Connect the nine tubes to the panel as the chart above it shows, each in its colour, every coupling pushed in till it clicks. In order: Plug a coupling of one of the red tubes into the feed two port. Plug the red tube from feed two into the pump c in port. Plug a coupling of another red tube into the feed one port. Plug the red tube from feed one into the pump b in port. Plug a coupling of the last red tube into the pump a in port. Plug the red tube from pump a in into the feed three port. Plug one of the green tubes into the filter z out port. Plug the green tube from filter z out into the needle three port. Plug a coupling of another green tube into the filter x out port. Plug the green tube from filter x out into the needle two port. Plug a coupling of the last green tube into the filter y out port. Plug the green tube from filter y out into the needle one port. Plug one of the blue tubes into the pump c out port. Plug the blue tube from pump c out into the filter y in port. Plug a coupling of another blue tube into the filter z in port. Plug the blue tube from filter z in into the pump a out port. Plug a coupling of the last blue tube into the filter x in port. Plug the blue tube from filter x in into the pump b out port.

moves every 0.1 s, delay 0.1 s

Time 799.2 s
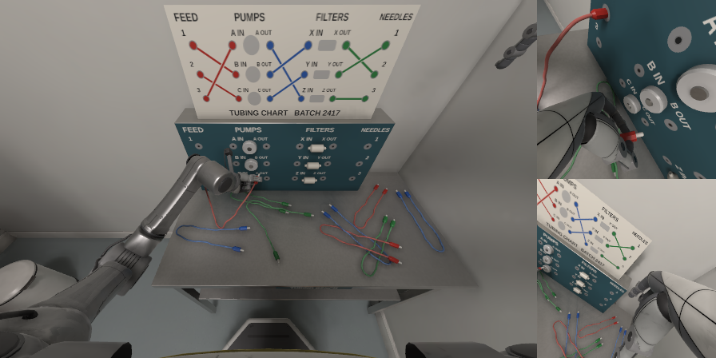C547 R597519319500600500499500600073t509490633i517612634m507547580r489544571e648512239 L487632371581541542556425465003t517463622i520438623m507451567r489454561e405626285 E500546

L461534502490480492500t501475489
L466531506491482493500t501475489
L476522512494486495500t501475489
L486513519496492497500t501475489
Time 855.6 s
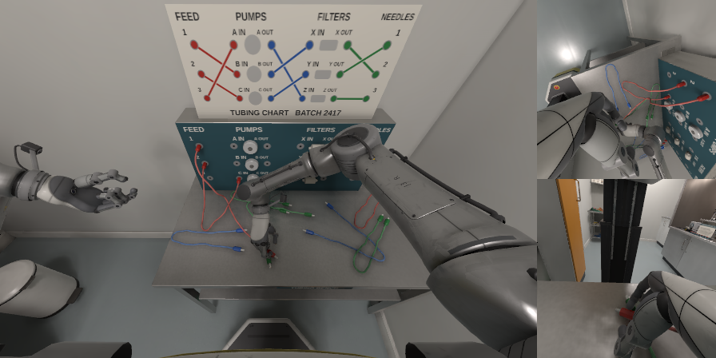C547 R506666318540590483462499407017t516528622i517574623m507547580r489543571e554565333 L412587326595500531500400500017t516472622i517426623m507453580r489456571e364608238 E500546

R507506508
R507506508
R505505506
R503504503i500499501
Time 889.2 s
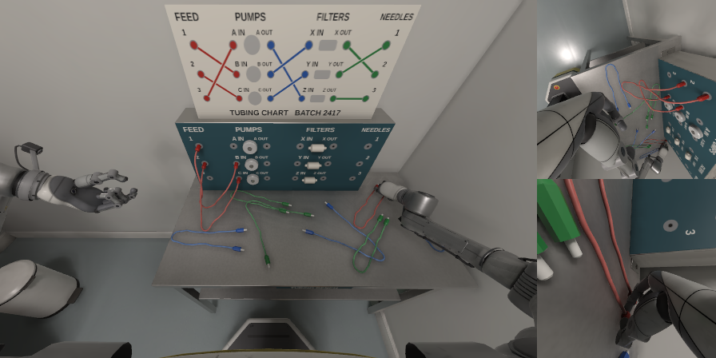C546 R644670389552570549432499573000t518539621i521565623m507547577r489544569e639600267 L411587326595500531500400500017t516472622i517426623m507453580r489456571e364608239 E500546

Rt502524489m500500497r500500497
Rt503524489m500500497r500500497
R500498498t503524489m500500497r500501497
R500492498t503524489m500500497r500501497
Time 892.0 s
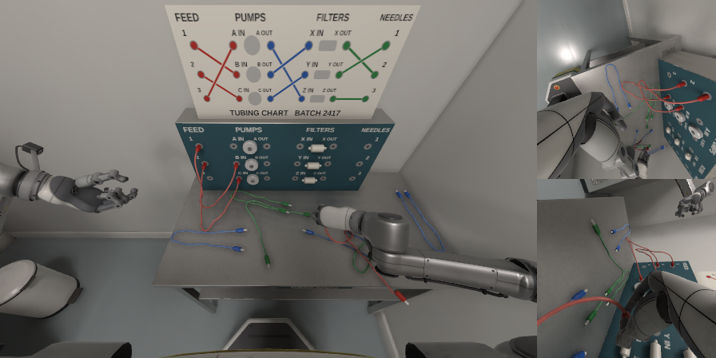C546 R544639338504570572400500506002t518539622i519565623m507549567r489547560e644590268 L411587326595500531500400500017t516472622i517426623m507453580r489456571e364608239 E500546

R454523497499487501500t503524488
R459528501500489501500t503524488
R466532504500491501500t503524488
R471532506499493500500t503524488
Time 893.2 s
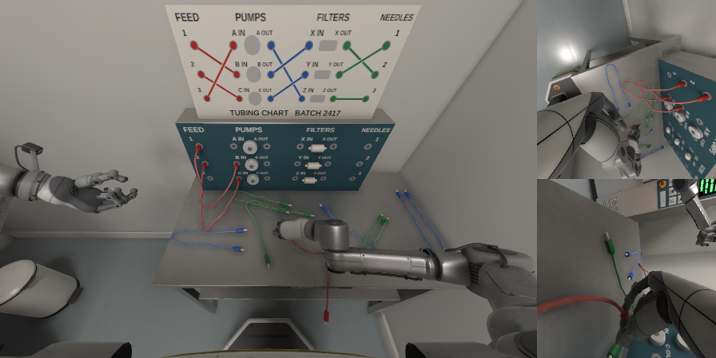C546 R516660339487570570402499482002t518539622i522565624m507549566r489547559e627607281 L411587326595500531500400500017t516472622i517426623m507453580r489456571e364608239 E500546

R502499499
R502500499
R502500499
hold
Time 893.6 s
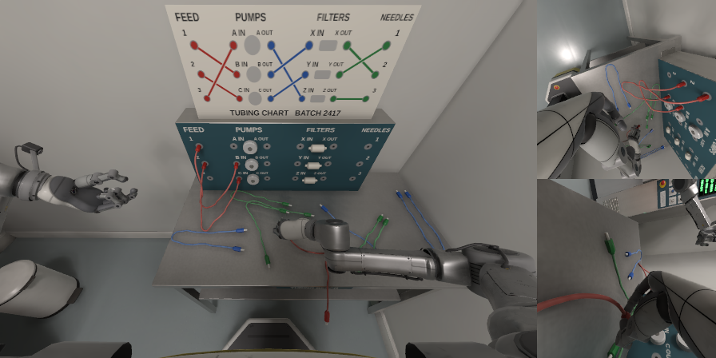C546 R517660339487570570402499482003t518538622i519565623m507549567r489547560e627607280 L411587326595500531500400500017t516472622i517426623m507453580r489456571e364608239 E500546

hold
hold
hold
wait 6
R497494503501501498500 L502503501500501499500
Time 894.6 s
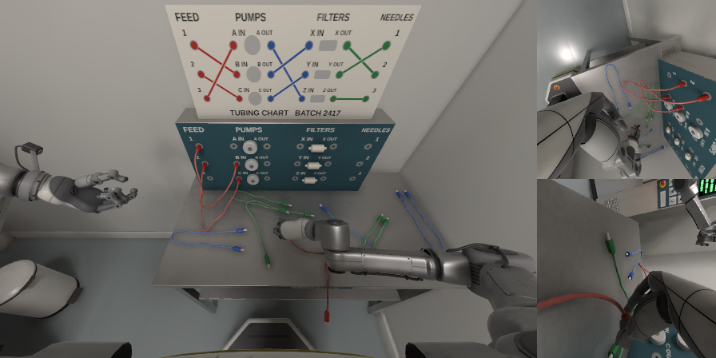C546 R517660339487570570402499482003t518538622i519565623m507549567r489547560e627606280 L411587326595500531500400500017t516472622i517426623m507453580r489456571e364608239 E500546

R491487508501502496500 L503508505499502497500
R483477516503504492500t503513495 L505516510498503494500
R476469523505506489500 L507523514497504492500
R471465526509506488500 L508527517497504491500
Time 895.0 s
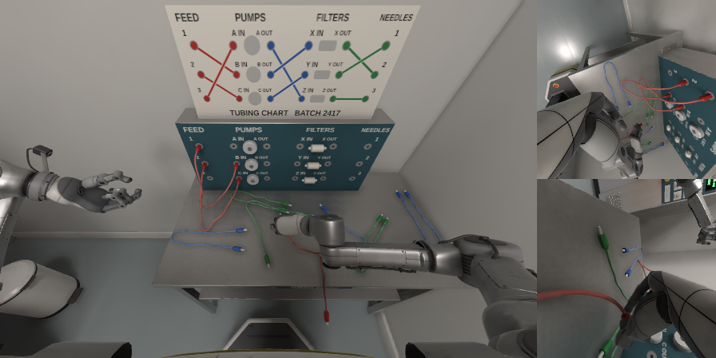C546 R513655343493569572401506485002t518538622i519565623m507549567r489547560e623605288 L412590328596496529495400502017t516472622i517426623m507453580r489456571e366611241 E500546

R469464528511505488500t503515495i502487494 L508528517497505491500
R468464527512504487500t503517493i503484492 L509527516497505492500
R468463525511503486500t503520492i503482491e450480546 L509525515497504492500
R467462522510502486500t504522490i504480489 L507519511497503494500
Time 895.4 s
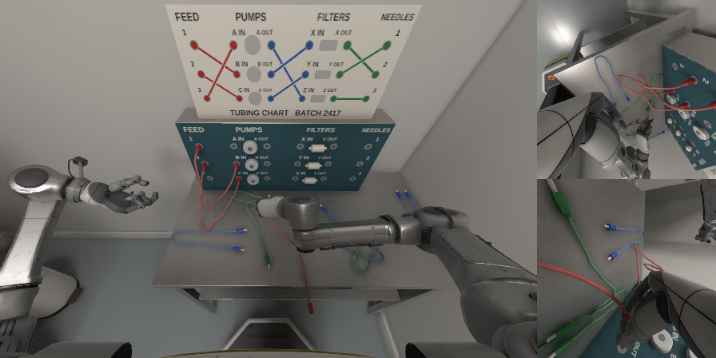C547 R501641355510558581403525495002t518539622i519565623m507549567r489547560e605602306 L415602335596484522482402507017t516472622i517426623m507453580r489456571e372617247 E500546

R466461521508501486500t504524488i505478487 L505512506498502497500e503501508
R464461518503502485500t504524488 L503505502499501499500e499498503
R464460516498503484500t504524488
R462459515492506484500t504524489
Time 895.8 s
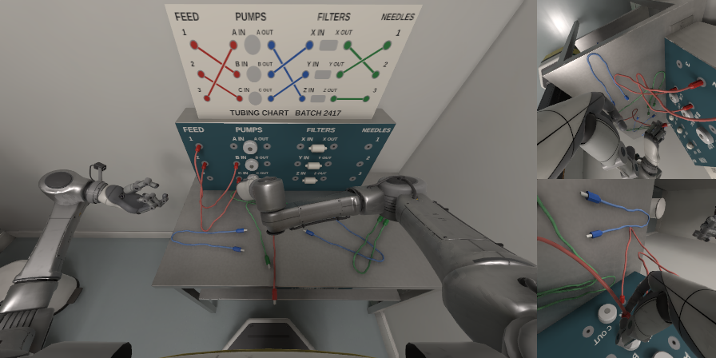C547 R487625364523545586410545501002t518539622i519565623m507549567r489547560e583590322 L417608339596478519476403511017t516472622i517426623m507453580r489456571e374619250 E500546

R462460515487509484500
R465465516485510485500
R471472518486509488500
R482482522491506493500
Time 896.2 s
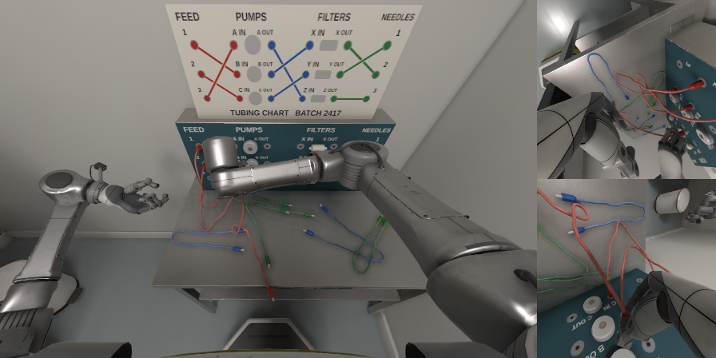C547 R473609371544549575424565501002t518539622i519565623m507549567r489547560e555571331 L417608339596479519476403511017t516472622i517426623m507453580r489456571e375619250 E500546

R492491523495503497500
R500497520t504524488
R502498514t504524488
R502499506t503522490i504479489
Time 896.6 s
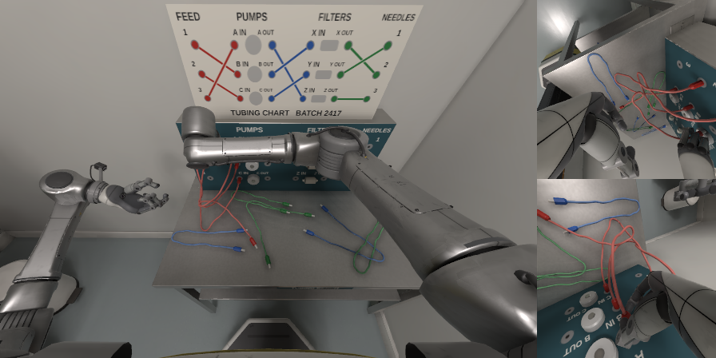C547 R468605380552553567429571499002t518539622i519565623m507549567r489547560e543564331 L418608339596479519476403511017t516472622i517426623m507453580r489456571e375619250 E500546

Rt503516493i503484492m500500499r500500499
Rt502511496i502490496
Rt502510496i501490496
hold
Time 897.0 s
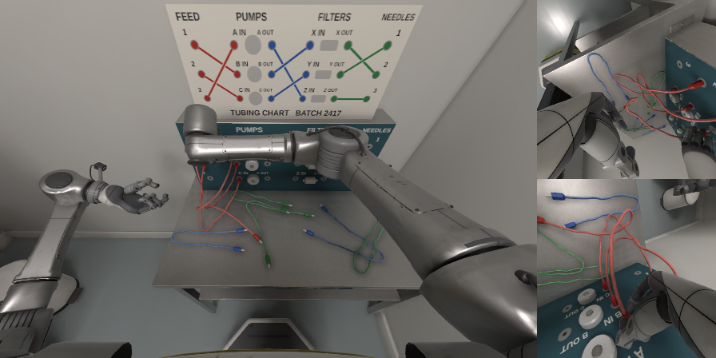C547 R468605382552553567429570499002t518539622i519565623m507549567r489547559e543564331 L418608339596479519476403511017t516472622i517426623m507453580r489456571e375619250 E500546

Rm500500501r500500501
R501499499
hold
hold
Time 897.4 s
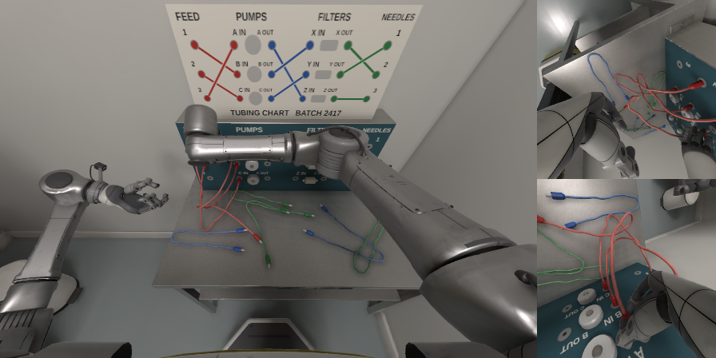C547 R468605382552553568429570500002t518539622i518565624m507549567r489547560e543564331 L418608339596479519476403511017t516472622i517426623m507453580r489456571e375619250 E500546

hold
hold
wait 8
R501497501498501500500
R500496502495502500500
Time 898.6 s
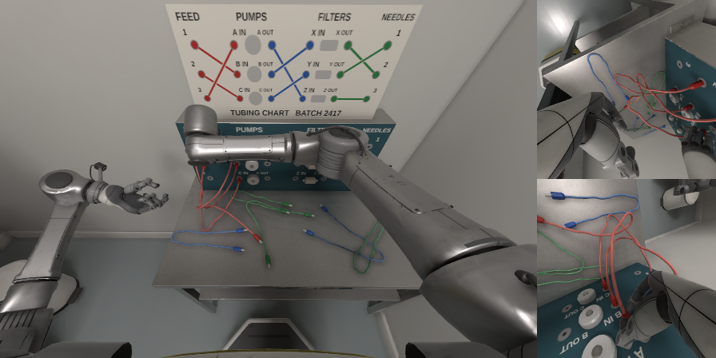C547 R468605382552553568429570500002t518539622i518565624m507549567r489547560e543564331 L418608339596479519476403511017t516472622i517426623m507453580r489456571e375619250 E500546

R500496504496502500500
R501497504498501500500
R502498504
R502498503
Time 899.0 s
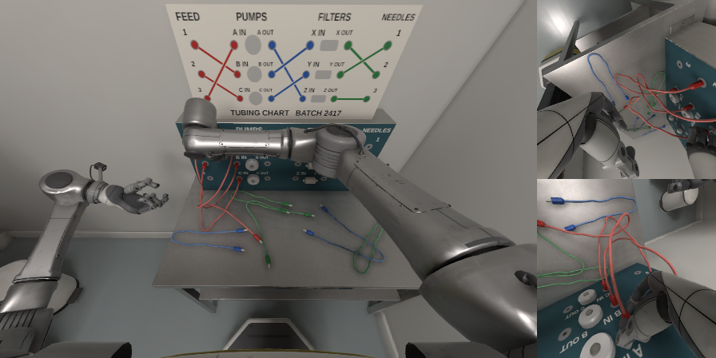C547 R467604384553556564429571498002t518539622i518565624m507549567r489547560e541562331 L418608339596479519476403511017t516472622i517426623m507453580r489456571e375619250 E500546

R501499502
R501499500
hold
hold
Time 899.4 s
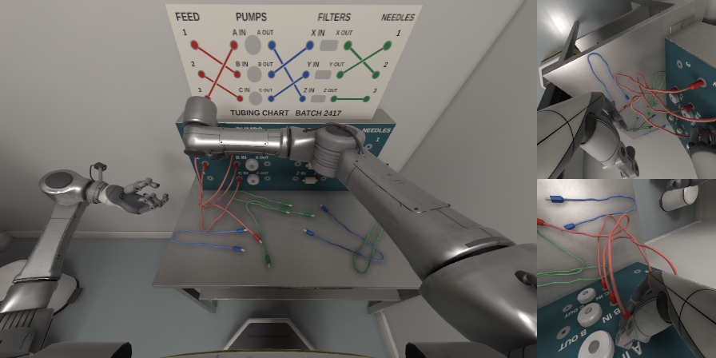C547 R467604385553556564429571498003t518539622i518565624m507549567r489547560e540562331 L418608339596479519476403511017t516472622i517426623m507453580r489456571e375619250 E500546

R501499499
hold
R501499502
R501499504
R501499507t502512496i502488494
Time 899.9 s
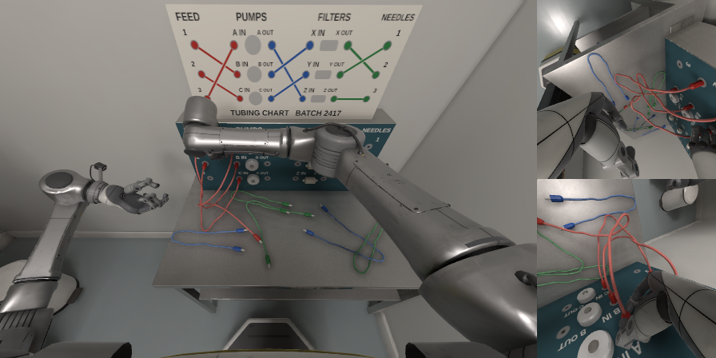C547 R467604386553556564429570498003t518539622i518565624m507549567r489547560e540562331 L418608339596479519476403511017t516472622i517426623m507453580r489456571e375619250 E500546

R502499509t502515495i503486493
R502499509t502517493i503483491
R502500509t503520492i504482491
R502500508t503522490i504480489
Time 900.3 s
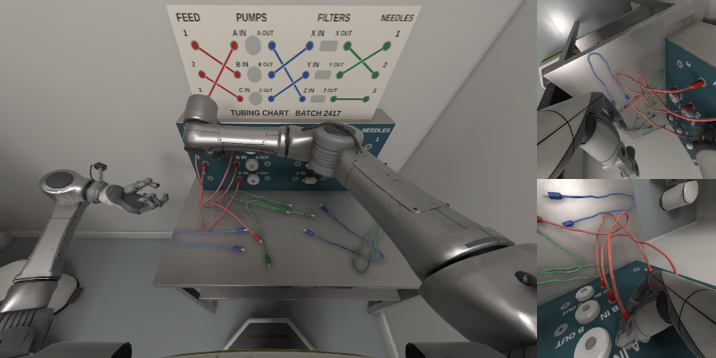C546 R467604388553556564429571497002t518538622i519564622m507549567r489547560e539562332 L418607339596479519476403511017t516472622i517426623m507453580r489456571e375619251 E500546

R502500505t503525489i501478488
R502501497t504525489
R502500491t504525489
R502499491t504525488
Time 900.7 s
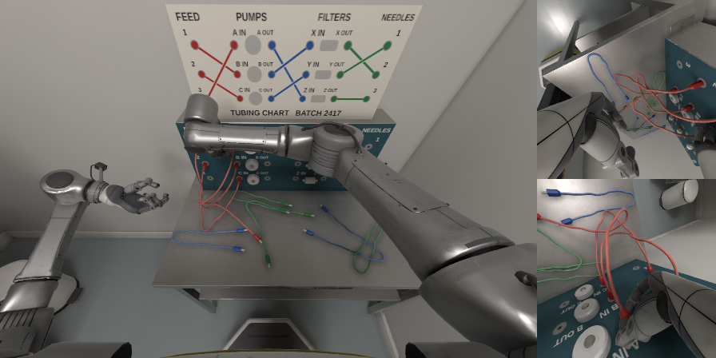C547 R467604388553556564429571498002t518539622i519564623m507549567r489547560e539561331 L418608339596479519476403511017t516472622i517426623m507453580r489456571e375619250 E500546

hold
hold
hold
R501499494
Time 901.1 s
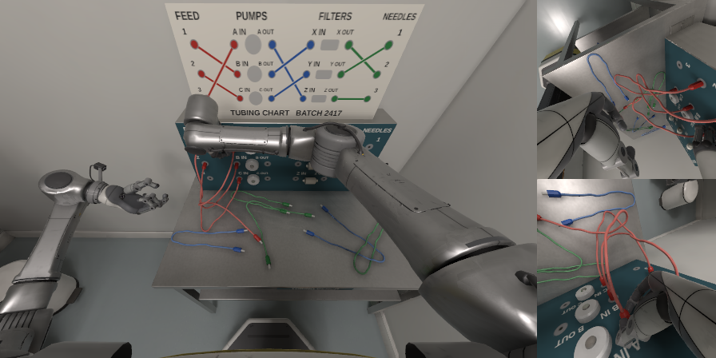C547 R468604387553556564429570498002t518539622i519565623m507549567r489547560e540562330 L418608338596479519476403511017t516472622i517426623m507453580r489456571e375619249 E500546

hold
hold
hold
hold
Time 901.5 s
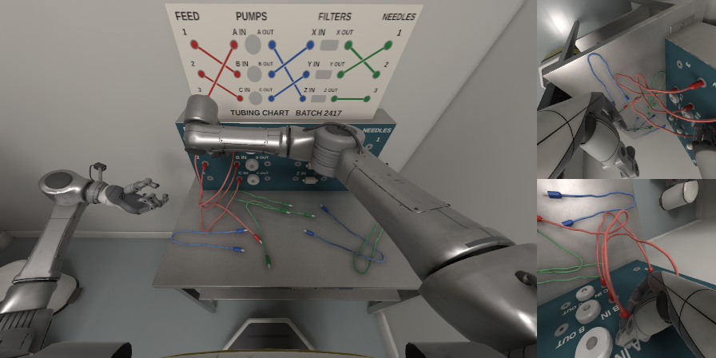C547 R468604387553556564429570498002t518539622i519565623m507549567r489547560e540562331 L418608338596479519476403511017t516472622i517426623m507453580r489456571e375619249 E500546

R500499498
R500499500
R501499503
R501499506
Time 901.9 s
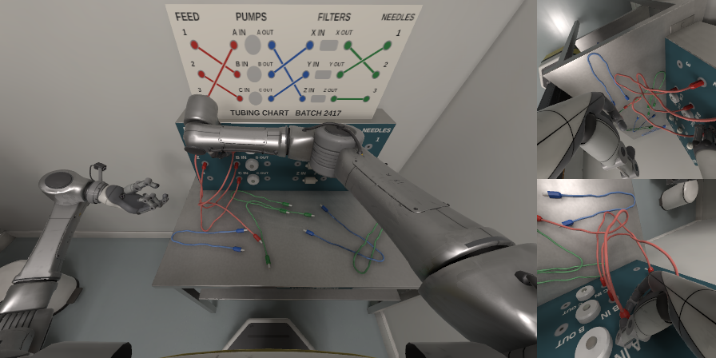C547 R467604388553556563429571498002t518539622i519565623m507549567r489547560e539562331 L418608339596479519476403511017t516472622i517426623m507453580r489456571e375619250 E500546

R501500508
R501500508
hold
hold
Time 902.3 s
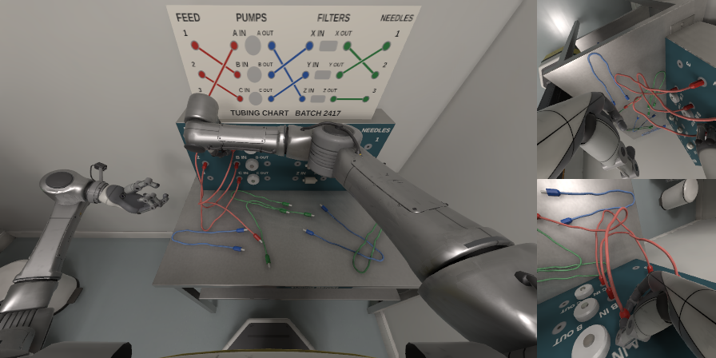C546 R467604390553556564429571498002t518539622i519565623m507549567r489547560e538561331 L418608339596479519476403511017t516472622i517426623m507453580r489456571e375619251 E500546

R502500499
R502500496
hold
hold
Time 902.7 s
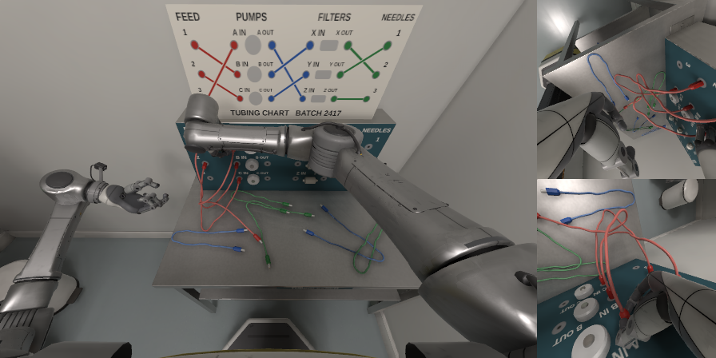C547 R467604389553556564429571498002t518539622i519564623m507549567r489547560e539562331 L418608339596479519476403511017t516472622i517426623m507453580r489456571e375619250 E500546

hold
Rt502513495i502488495 L506495496498499496500
Rt500499500i500499500 L514491493494498491500
Ri500501500 L525484487489498483500
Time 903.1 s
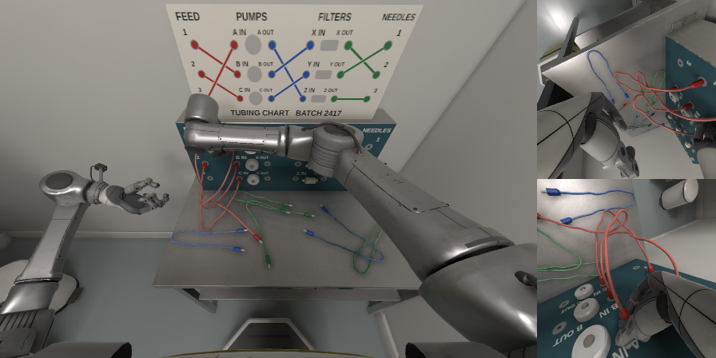C547 R467604389553556564429571498002t518538622i519565623m507549567r489547560e539562331 L419607338595475520473405513017t516472622i517426623m507453580r489456571e375619249 E500546

Rt500499500 L534479483484497477500
R502499498i500500499 L537477481481497473500
R501499498t500499500i500500499 L536478481480496472500
R499497495t499495500i499504500m500500501 L528483485478494473500
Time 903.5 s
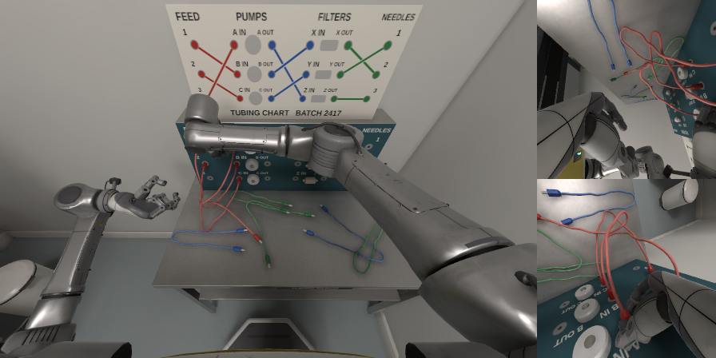C547 R467604389553556563429571498005t517537623i519567623m507549567r489547560e539562331 L432597333582453533443424531017t516472622i517426623m507453580r489456571e384628244 E500546

R496494491t499491500i499509500m500499505r500498505 L519489488475493475500
R493490482501500501500i499508500m500499506 L512493491474493476500
R492486474502499503500i499503500m500500506r500499506 L509497493473493477500
R499481473506499508500m500500506r500499506 L510503495472492479500
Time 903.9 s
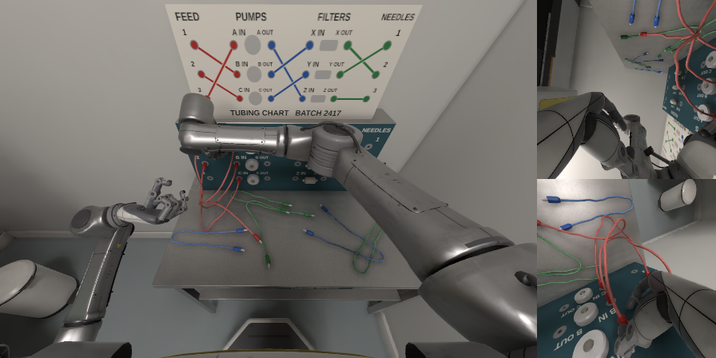C547 R465602384553556564428570498017t516528623i518575623m507548573r489545565e538561331 L438593330558444560418463544017t516472622i517426623m507453580r489456571e396637232 E500546

R509476477509498514500m500499505 L512509497471492480500
R521471486513497521500m500499504r500499503 L513514499470492481500
R529470495517496525500r500499502 L515519500470493482500e523505472
R533470500520496526500m500500502 L518523501470493483500
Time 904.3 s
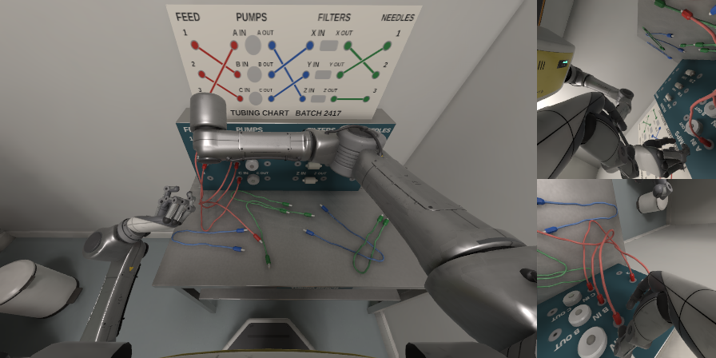C547 R468591377536556575414551504017t516528622i517574623m507547579r489544570e552564333 L441598331535463586409507541017t516472622i517426623m507453580r489456571e406641219 E500546

R535472502522495525500 L521525502470493484500
R539475503525495522500 L526527502469495486500
R544477504529495518500 L532530502468496487500
R547479505531495515500 L537533503467496487500
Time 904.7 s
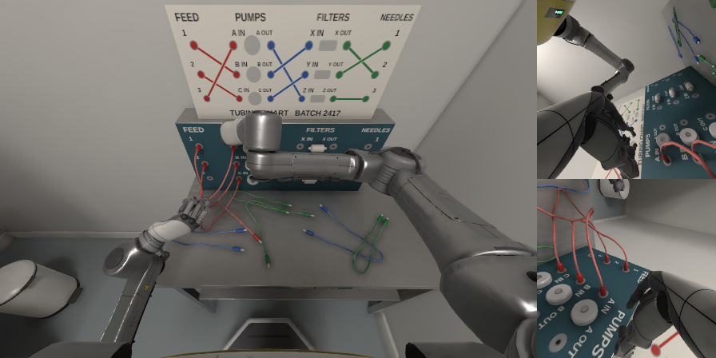C546 R484578379511533594401512508017t516528622i517574623m507547580r489543571e585580326 L452613333522503598413546518017t516472622i517426623m507453580r489456571e411641208 E500546

R549481504532495512500 L538532503467497488500
R546486499529496507500 L532527502472498490500
R541490496526497503500 L525522501476498492500
R538490495524497501500 L524517501479499493500
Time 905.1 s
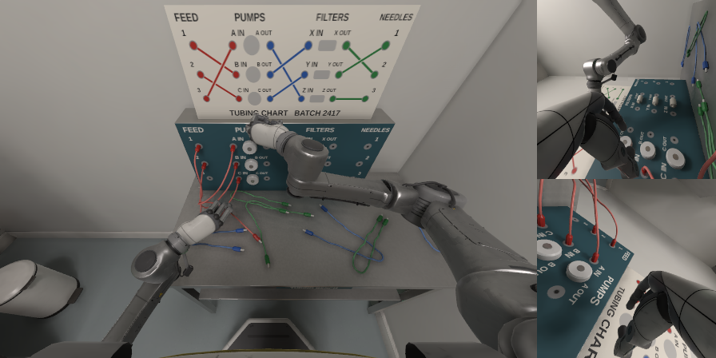C546 R500570380504499600400498504017t516528622i517574623m507547580r489543571e601592314 L464625334521536591421561494017t516472622i517426623m507453580r489456571e400637211 E500546

R538491493523497499500e532524460 L522514501480500494500e415441585
R540492492522497497500e528525458 L517515501479500495500e437443585
R541492490522497496500 L515517501478500497500e469460567
R546491485523497492500 L519518501475500496500e489474558
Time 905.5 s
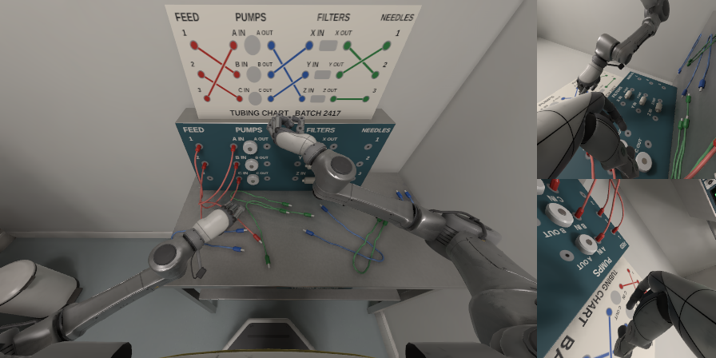C547 R516565377499469595400499498017t516528622i517574623m507547580r489543571e616601298 L473633335524560576427563473017t516472622i517426623m507453580r489456571e372618239 E500546

R552490480525497487500 L524519501472499495500e498478560
R559493477525497482500e472569430 L524520502468499495500
R563497474524497479500e477550440 L518520503466499496500
R560496470524495477500 L510517504465500497500
